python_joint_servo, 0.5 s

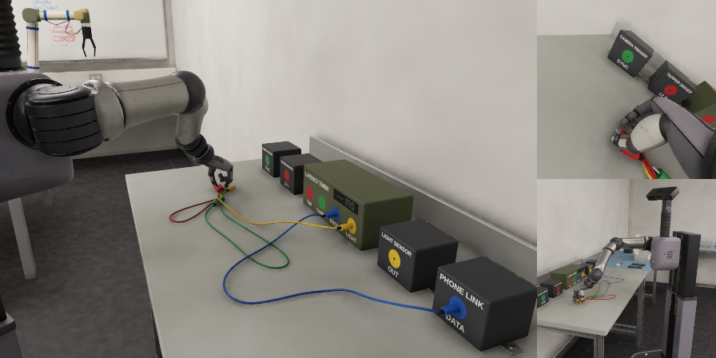R joints 96 -4 46 63 70 53 -55, 619 62 833, 14 20 -97, 82 -57 0, 10, tips 13 24 105, 12 56 106, 6 36 62, -8 34 56. Torso joints 778. Base. Camera -256 -842 1292, 73 60 -33, 63 -78 -1
arm.servo_j([1.671, -0.074, 0.802, 1.108, 1.226, 0.923, -0.955])
arm.gripper.move(0.010)
arm.move_thumb(0.013, 0.024, 0.105)
arm.move_index(0.012, 0.056, 0.106)
arm.move_middle(0.006, 0.036, 0.062)
arm.move_ring(-0.008, 0.034, 0.056)
torso.move(0.778)
base.move(0.000, 0.000, 0.000)

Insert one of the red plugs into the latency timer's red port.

arm.servo_j([1.645, -0.100, 0.811, 1.030, 1.293, 1.046, -0.867])
arm.gripper.move(0.009)
arm.move_index(0.012, 0.054, 0.106)
arm.move_middle(0.006, 0.036, 0.063)
